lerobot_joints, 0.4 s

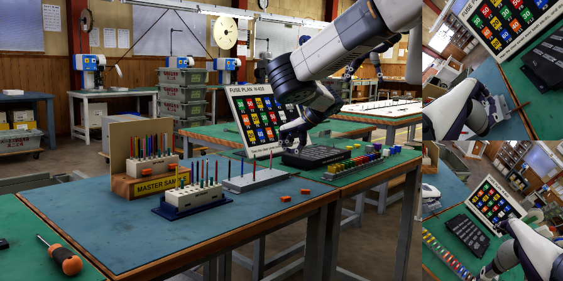R joints 10 139 -50 130 -34 3 153, 356 -471 322, 0 0 -100, 100 0 0, 96, tips 15 -12 123, 21 106 124, 4 106 125, -13 107 122, -28 104 102. L joints 59 -10 -100 74 -162 80 -91, 491 -176 78, 9 8 -99, -99 13 -8, 0, tips 17 -39 106, 19 -51 107, 6 -44 68, -10 -41 61, -22 -40 55. Torso joints 814. Base. Camera -24 963 372, 58 -79 -20, -80 -59 2
{"right_j1.pos": 9.6, "right_j2.pos": 138.5, "right_j3.pos": -50.0, "right_j4.pos": 129.5, "right_j5.pos": -34.1, "right_j6.pos": 2.6, "right_j7.pos": 152.9, "right_grip.pos": 100, "right_thumb_x.pos": 14.9, "right_thumb_y.pos": -12.0, "right_thumb_z.pos": 123.1, "right_index_x.pos": 21.1, "right_index_y.pos": 105.6, "right_index_z.pos": 124.2, "right_middle_x.pos": 3.9, "right_middle_y.pos": 106.3, "right_middle_z.pos": 125.3, "right_ring_x.pos": -12.6, "right_ring_y.pos": 106.7, "right_ring_z.pos": 121.6, "right_little_x.pos": -28.1, "right_little_y.pos": 104.4, "right_little_z.pos": 102.2, "left_j1.pos": 58.7, "left_j2.pos": -9.6, "left_j3.pos": -100.3, "left_j4.pos": 74.1, "left_j5.pos": -161.9, "left_j6.pos": 80.0, "left_j7.pos": -90.8, "left_grip.pos": 0, "left_thumb_x.pos": 17.4, "left_thumb_y.pos": -38.6, "left_thumb_z.pos": 105.7, "left_index_x.pos": 19.3, "left_index_y.pos": -51.0, "left_index_z.pos": 107.3, "left_middle_x.pos": 6.4, "left_middle_y.pos": -43.6, "left_middle_z.pos": 67.6, "left_ring_x.pos": -10.2, "left_ring_y.pos": -41.0, "left_ring_z.pos": 60.6, "left_little_x.pos": -21.6, "left_little_y.pos": -40.0, "left_little_z.pos": 54.6, "t1.pos": 814.3, "forward.pos": 0.0, "left.pos": 0.0, "turn_left.pos": 0.0}

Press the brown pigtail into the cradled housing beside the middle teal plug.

{"right_j1.pos": 9.6, "right_j2.pos": 138.6, "right_j3.pos": -50.1, "right_j4.pos": 129.5, "right_j5.pos": -34.1, "right_j6.pos": 2.6, "right_j7.pos": 152.9, "right_grip.pos": 100, "right_thumb_x.pos": 14.9, "right_thumb_y.pos": -12.0, "right_thumb_z.pos": 123.1, "right_index_x.pos": 21.1, "right_index_y.pos": 105.6, "right_index_z.pos": 124.3, "right_middle_x.pos": 3.9, "right_middle_y.pos": 106.3, "right_middle_z.pos": 125.3, "right_ring_x.pos": -12.6, "right_ring_y.pos": 106.7, "right_ring_z.pos": 121.6, "right_little_x.pos": -28.1, "right_little_y.pos": 104.4, "right_little_z.pos": 102.2, "left_j1.pos": 58.0, "left_j2.pos": -9.9, "left_j3.pos": -100.5, "left_j4.pos": 73.0, "left_j5.pos": -162.3, "left_j6.pos": 78.7, "left_j7.pos": -90.7, "left_grip.pos": 0, "left_thumb_x.pos": 17.9, "left_thumb_y.pos": -39.9, "left_thumb_z.pos": 105.1, "left_index_x.pos": 19.5, "left_index_y.pos": -50.8, "left_index_z.pos": 106.7, "left_middle_x.pos": 6.4, "left_middle_y.pos": -44.3, "left_middle_z.pos": 67.1, "left_ring_x.pos": -10.2, "left_ring_y.pos": -41.6, "left_ring_z.pos": 59.5, "left_little_x.pos": -20.5, "left_little_y.pos": -40.4, "left_little_z.pos": 54.2, "t1.pos": 814.1, "forward.pos": 0.0, "left.pos": -0.1, "turn_left.pos": 0.0}
